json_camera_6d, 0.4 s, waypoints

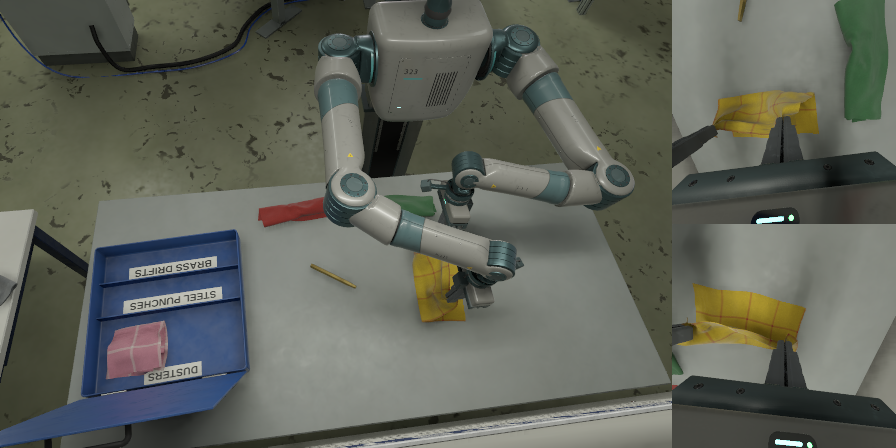R 308 194 1093, -12 45 88, 12 89 -44, 2. L 291 37 1168, -7 63 77, -6 -77 63, 2. Base. Camera 2045, 4 -45 -89
{"right": {"position": [0.308, 0.194, 1.093], "rotation": [0.985, -0.052, 0.163, 0.120, 0.891, -0.439], "gripper": 0.002}, "left": {"position": [0.291, 0.037, 1.168], "rotation": [-0.996, -0.003, -0.093, -0.057, -0.774, 0.630], "gripper": 0.002}, "base": [0.000, 0.000, 0.000]}

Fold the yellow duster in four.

{"right": {"position": [0.329, 0.203, 1.120], "rotation": [0.978, -0.028, 0.209, 0.119, 0.889, -0.442], "gripper": 0.000}, "left": {"position": [0.313, 0.047, 1.195], "rotation": [-0.991, -0.032, -0.132, -0.059, -0.776, 0.628], "gripper": 0.000}, "base": [0.000, 0.000, 0.000]}
